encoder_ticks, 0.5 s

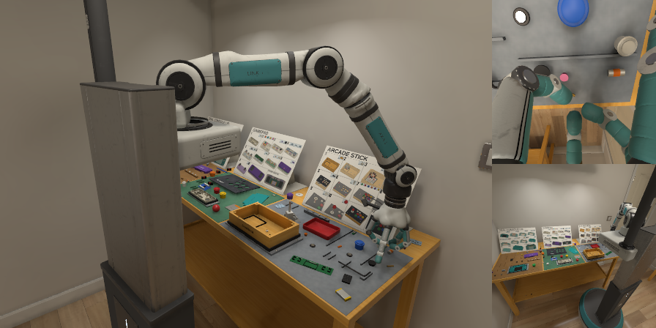R joints 41 76 67 0 37 23, 536 -411 913, 0 0 -100, 44 -90 0, 18, tips 0 -17 133, 110 -36 132, 10 14 132, -10 14 132, -110 -36 132. Torso joints 953. Base. Camera -382 -659 1465, 68 66 -31, 70 -72 1
2512,2917,2805,2048,2470,2314,18,0,-17,133,110,-36,132,10,14,132,-10,14,132,-110,-36,132,953,0,0,2048

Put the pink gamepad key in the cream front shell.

2512,2944,2793,2051,2452,2184,18,0,-17,133,113,-37,128,10,14,133,-10,14,133,-113,-37,128,953,0,0,2048
